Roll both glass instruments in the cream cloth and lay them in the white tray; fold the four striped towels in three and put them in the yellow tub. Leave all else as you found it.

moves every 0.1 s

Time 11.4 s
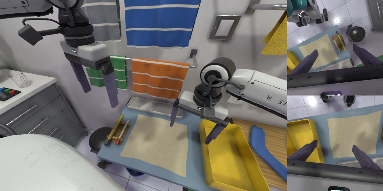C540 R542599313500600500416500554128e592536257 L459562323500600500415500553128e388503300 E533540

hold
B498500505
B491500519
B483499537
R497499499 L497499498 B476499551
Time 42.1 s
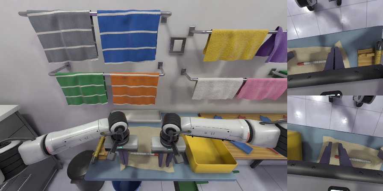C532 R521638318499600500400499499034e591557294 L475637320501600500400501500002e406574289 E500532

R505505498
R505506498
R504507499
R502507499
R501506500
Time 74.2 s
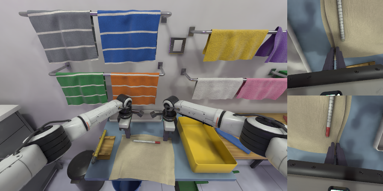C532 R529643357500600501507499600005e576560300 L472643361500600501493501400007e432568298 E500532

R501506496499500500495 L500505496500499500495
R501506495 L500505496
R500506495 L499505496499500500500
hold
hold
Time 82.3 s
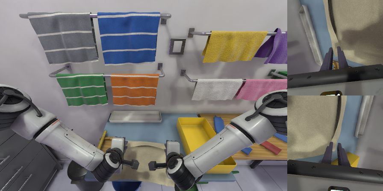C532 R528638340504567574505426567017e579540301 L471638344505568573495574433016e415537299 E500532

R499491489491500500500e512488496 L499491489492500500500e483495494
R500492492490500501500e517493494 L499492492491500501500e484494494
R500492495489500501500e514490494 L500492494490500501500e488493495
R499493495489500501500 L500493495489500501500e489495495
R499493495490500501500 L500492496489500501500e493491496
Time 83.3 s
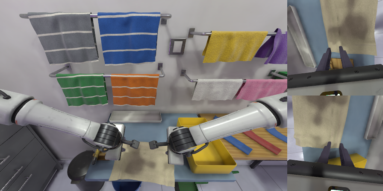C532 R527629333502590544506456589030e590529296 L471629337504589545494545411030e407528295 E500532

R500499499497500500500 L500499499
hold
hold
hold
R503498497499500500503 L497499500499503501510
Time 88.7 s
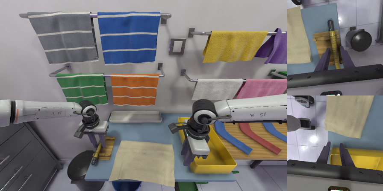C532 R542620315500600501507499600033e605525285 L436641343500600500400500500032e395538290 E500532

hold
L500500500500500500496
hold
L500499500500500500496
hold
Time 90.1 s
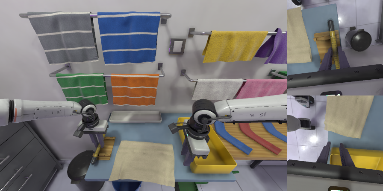C532 R542620315500600501507499600033e605525285 L436638343500600500400500500020e395538290 E500532

L500479501
L501480500500498500500
L505486500500492500500e502489500
L509492500500487500500
L517495499500484500500
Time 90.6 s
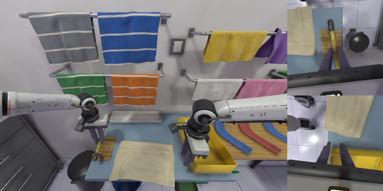C532 R542620315500600501507499600033e605525285 L438631343500600500401500489020e395533289 E500532

L523496498500484500500
L527497498500484500500
L530498498500484500500
L532499498500484500500
L531499498500484500500
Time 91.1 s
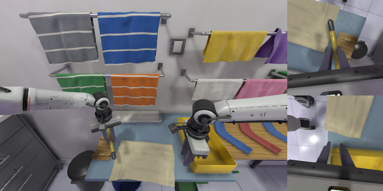C532 R542620315500600501507499600033e605525285 L454629342499600500410500456020e404531294 E500532

L529499499500484499500
L527500499500483499500
L526501499500483500500e521497507
L526501499500484500500
L526500499501484500500
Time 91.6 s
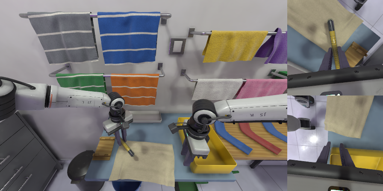C532 R542620315500600501507499600033e605525285 L469629341500600500428500430020e415531298 E500532

L527501498500484500500
L526501499500484500500
L526502499500484499500
L526503499501484499500
L526503499500484500500
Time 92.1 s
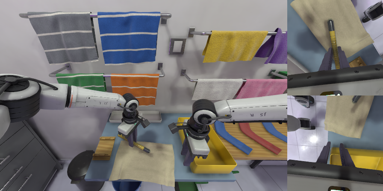C532 R542620315500600501507499600033e605525285 L482630341500600500450500413020e426532301 E500532

L525503499500484500500
L524504499500484500500
L522505499501484500500
L521506499500484500500
L518508499500486499500
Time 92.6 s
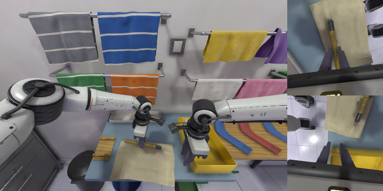C532 R542620315500600501507499600033e605525285 L495633341499600500479500402020e439535302 E500532

L515511500500489499500
L510514500501493500500
L507515499501496500500
L504512500500498500500
L502509500
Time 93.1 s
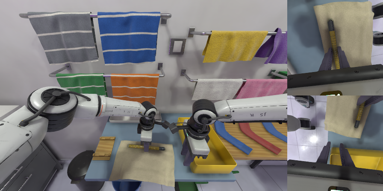C532 R542620315500600501507499600033e605525285 L500640340500600500492500400020e444540302 E500532

L500506501e505502500
L500505501
L500504500
L500503499
hold
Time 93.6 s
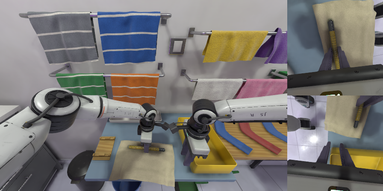C532 R542620315500600501507499600033e605525285 L500642340500600500492500400020e446541302 E500532

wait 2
L500501500
L500501500500499500510
L500501500500499500507
L500500500500500500500
hold
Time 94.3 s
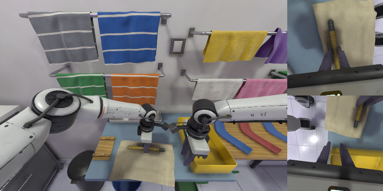C532 R542620315500600501507499600033e605525285 L500643340500600500492500400030e446541302 E500532

hold
hold
hold
hold
hold
L500498500
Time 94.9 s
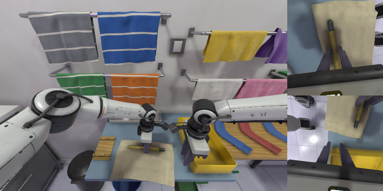C532 R542620315500600501507499600033e605525285 L500643340500600500492500400027e446541302 E500532

L500495500
L500492500
L500490500
L500490501
L500490500
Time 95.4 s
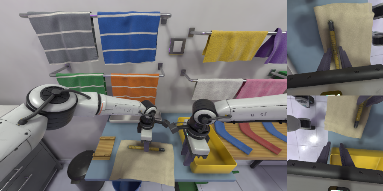C532 R542620315500600501507499600033e605525285 L500639341500600500492500400027e445539302 E500532

L499492500
L499494500
L500497500
hold
hold
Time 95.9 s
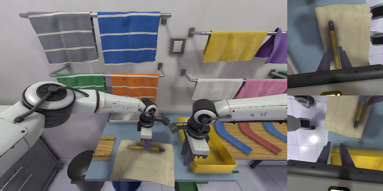C532 R542620315500600501507499600033e605525285 L500636340500600500492500400027e444537302 E500532

R500500500500500500503 L495499498500500500508
R500501500499500500503 L489499495
R498502499499500499503 L483498492500499500500
R497503499 L479498489
R496505499 L476498487500499500500
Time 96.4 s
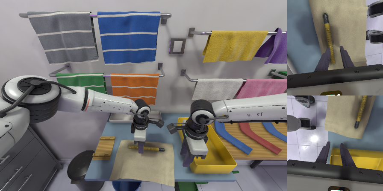C532 R541621315500600500507500600036e604525286 L492635336500600500493500400035e437533302 E500532

R495507499 L476499485
R493508498500499500500 L476499484500499500500
R492509498 L477500483
R492510498 L478500482
R490511498 L479500481
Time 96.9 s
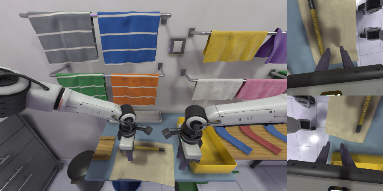C532 R537626314501600500506500600036e601527289 L480635327500600501494501400035e423528300 E500532

R486513497e487503510 L478502478e476497494
R482516495e483505512 L477504476500499500500e474501493
R480518495e481509512 L479507475e476504494
R480520496e481511512 L483508478e477510494
R485521498 L489510484e486513497
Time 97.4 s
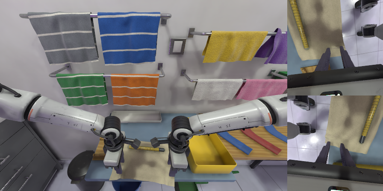C532 R527636312501600500506500600036e591532295 L469638315500600501495501400035e410529296 E500532

R490521498 L494513491e496511500
R495517499 L498513496e503507502
R498514500 L500512498e503507502
R499508500 L500508499
hold
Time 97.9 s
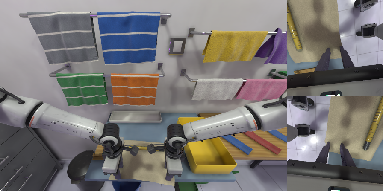C532 R525643311501600500506500600036e587537298 L468644313500600501495501400035e409533297 E500532

R500499500500499500497
hold
hold
R500500501500501500509
hold
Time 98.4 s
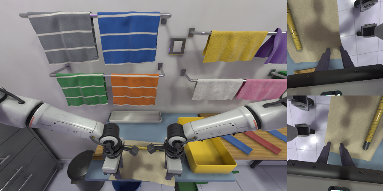C532 R525643312501600500506500600033e587537298 L468644313500600501495501400035e409533297 E500532

hold
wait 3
R500501499 L500501500
R500502500 L500502500
R500502500 L500503500
R500503500 L500504500
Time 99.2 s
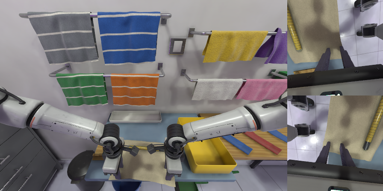C532 R525644312501600500506500600035e587537298 L468644313500600501495501400035e409533297 E500532

R500503500 L500505500
R500504500
L500504500
hold
L500504500500500500500
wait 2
R500504500500500500493 L500504500500500500493
hold
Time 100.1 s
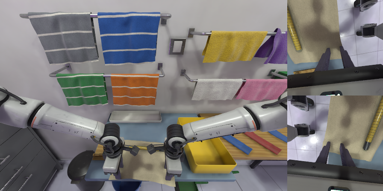C532 R525644312501600500506500600035e587537298 L468644313500600500495500400035e409533297 E500532

R500503500 L500503500
R500503500500500500490
L500504501
R501503500500500500509
hold
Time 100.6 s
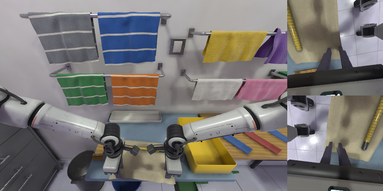C532 R525644312500600500506500600021e587537298 L469644313500600500495500400029e410534297 E500532

hold
hold
hold
R501504500500500500494 L499503500501500500496
hold
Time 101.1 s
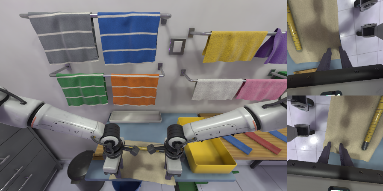C532 R525644312500600500506500600030e587537298 L469644313500600500495500400028e409533297 E500532

hold
L500504501
L500504501500500500500
hold
R501504500500500500495 L499504501500500500494
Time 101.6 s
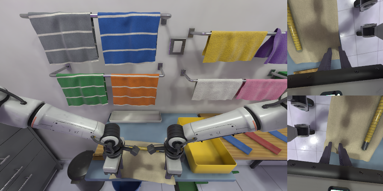C532 R525644312500600500506500600024e587537298 L469644313500600500495500400025e410534297 E500532

hold
L499504500
hold
R501504500500500500494 L499504500500500500495
hold
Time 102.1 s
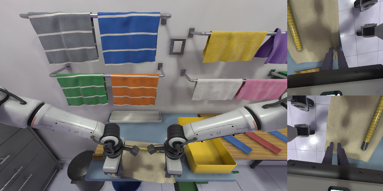C532 R525644312500600500506500600014e587537298 L469644313500600500495500400015e409533297 E500532

L499505500
hold
R501504500499500500493 L499504500500499500493
R501504500499500500493 L499504500500500500493
L499504500500500500495
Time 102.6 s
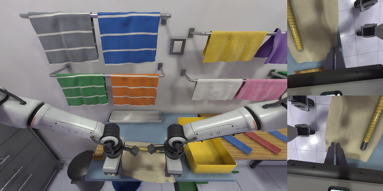C532 R525644312500600500505500600007e587537298 L469644313500600501495501400002e409534297 E500532

hold
R500504500500500500500
L499505500
hold
L499504500
hold
hold
hold
hold
L499505500
hold
hold
L499504500
hold
hold
hold
hold
L499505500
hold
hold
L499504500
hold
hold
hold
L499505500
hold
L499504500
hold
hold
hold
L499505500
hold
hold
L499504500
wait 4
L499505500
hold
hold
L499504500
hold
hold
hold
L499505500
hold
L499504500
hold
hold
hold
L499505500
hold
hold
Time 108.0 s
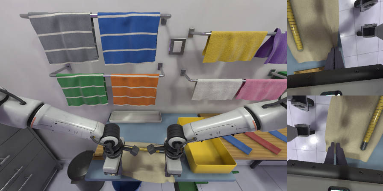C532 R525644312500600500506500600007e587537298 L469644313500600501495501400002e409534297 E500532

R501501500500500500504
R501498500
R500496501500499500503
R500494502500499501536
R502495503
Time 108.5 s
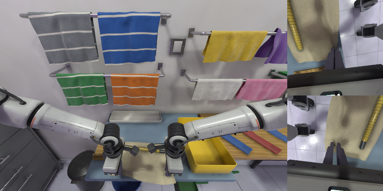C532 R525642312500600500505500600011e588536298 L469644313500600501495501400002e409534297 E500532

R505498505
R504500504
R502500503
hold
hold
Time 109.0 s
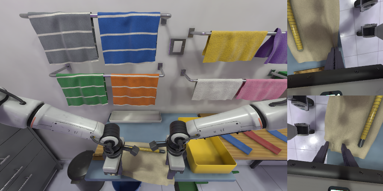C532 R526641313500600500505500600046e589536297 L469644313500600501495501400002e409534297 E500532

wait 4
R499501501
hold
R500501500
hold
hold
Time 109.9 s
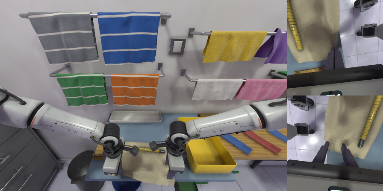C532 R526642313500600500505500600046e589536297 L469644313500600501495501400002e409534297 E500532

R500502501
R499504501
R499505500
R499504500500500499500
hold
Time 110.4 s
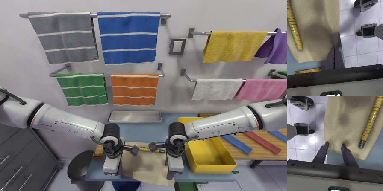C532 R526643313500600500505500600046e588537298 L469644313500600501495501400002e409534297 E500532

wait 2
R500501500
R500502500
hold
R500502501
R500502501
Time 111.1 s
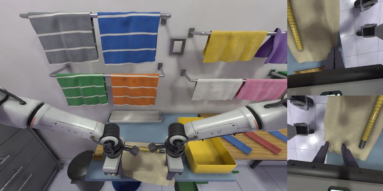C532 R526644313500600500505500600046e588537298 L469644313500600501495501400002e409534297 E500532

R500502500
R500502500
R500503500
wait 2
R500503500500500500492
hold
R500503501
hold
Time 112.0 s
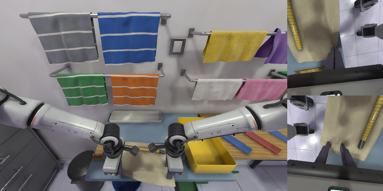C532 R526644314500600500505500600038e588537298 L469644313500600501495501400002e409534297 E500532

hold
hold
R500503501500500500495
hold
hold
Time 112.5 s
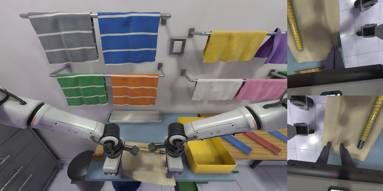C532 R526644314500600500504500600033e588538298 L469644313500600501495501400002e409534297 E500532

hold
R501503501500501500493
hold
hold
R501504501
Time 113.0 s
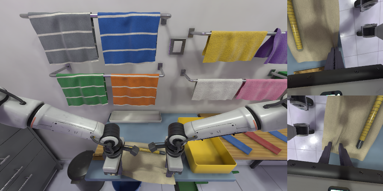C532 R526644314500600500505500600026e588538298 L469644313500600501495501400002e409534297 E500532

R501504501500500500494
hold
hold
R501503501
R501503501500500500494
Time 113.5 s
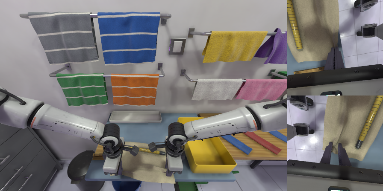C532 R526644314500600500505500600021e588538298 L469644313500600501495501400002e409534297 E500532

hold
hold
hold
R500504501500500500493
R500503501500500500493
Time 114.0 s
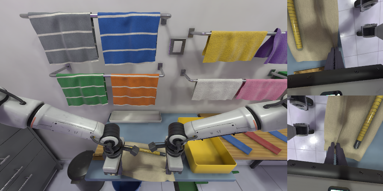C532 R526644314500600500505500600007e588538298 L469644313500600501495501400002e409534297 E500532

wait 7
R501504501
hold
R500503501
hold
R500503501500500500495
hold
hold
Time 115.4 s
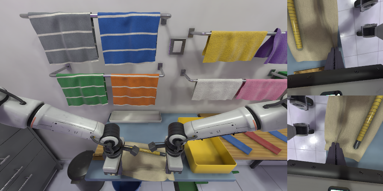C532 R526644314500600500505500600003e588538298 L469644313500600501495501400002e409534297 E500532

R501504501
hold
R501503501
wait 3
R501504501
hold
hold
R501502500 L499503498
R501501500 L500502495
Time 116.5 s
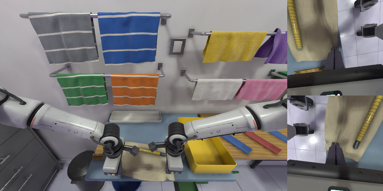C532 R526644314500600500505500600003e588538298 L469644313500600501495501400002e409534297 E500532

R501499499 L500500492499499500500
R501498497 L500498490
R500497497500499500500 L500497490
R500497497 L501498489500499501500
R500499497500499500500 L501499488
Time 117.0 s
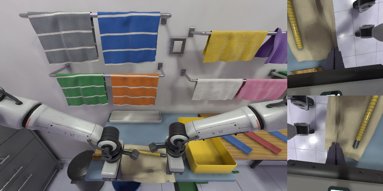C532 R526643313500600500504500600003e589537297 L469643307500600500497500400002e409533297 E500532

R501500497500499500500 L501499488499499500500
R501500496 L501499488
R500500496500499500500 L502499489500499500500
R500500497500498500500 L502500488
R501500497 L501500488500499500500
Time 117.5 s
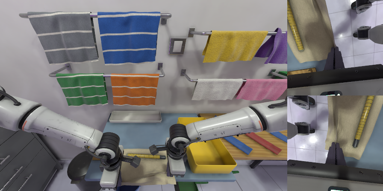C532 R526643311500600500502500600003e589537297 L470643302500600500498500400002e409532297 E500532

R501500497 L501500488
R500500496500499500500 L502500490500499500500
R500500497 L502500492
R501500498 L501500494500499500500
L500501496
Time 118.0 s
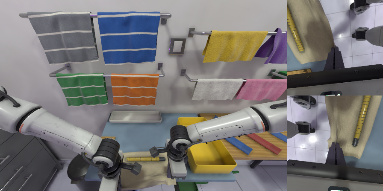C532 R527643309500600500500500600003e590536296 L471642296500600500500500400002e409532297 E500532

hold
L500500500
Le501497500
hold
hold
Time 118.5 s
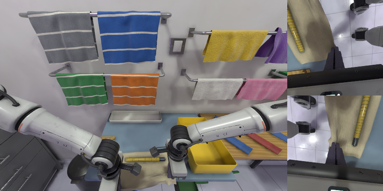C532 R527642309500600500500500600003e590536296 L471642296500600500500500400002e409531297 E500532

hold
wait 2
R500498500 L500496500
R500496500 L500491501
R500494501 L500486502
R500492502 L500483504
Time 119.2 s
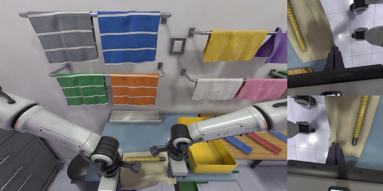C532 R527641309500600500500500600003e591535296 L471639296500600500500500400002e409529296 E500532

R500491503 L501481505
R500490504499499500500 L501481506
R500490504 L500481508499500500500
R500490505499500500500 L500481511
R499491506498500500500 L500482513499500500500e499488497
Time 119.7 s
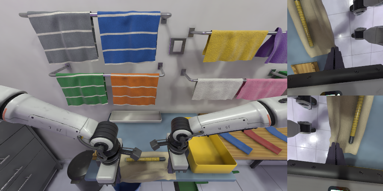C532 R527635311500600499500501600003e591533295 L471628300500600499500499400002e406524294 E500532

R500491508 L500483514e501491498
R500492508498500500500 L500485516499500501500e498493498
R500493509 L499487517
R500494510498500499500 L500489518499500500500
R500495509497500499500 L501490518499500500500
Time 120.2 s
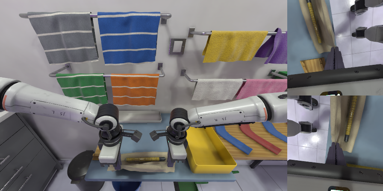C532 R527632316500600496500504600003e590532296 L471621308500600497500497400002e406521293 E500532

R500497509497500500500 L500492519499500500500
R501497510497500500500 L500493521499500500500
R500497511497500500500 L500494521498500500500
R500498511497500500500 L500496521
R500499510497500500500 L500498521499500500500
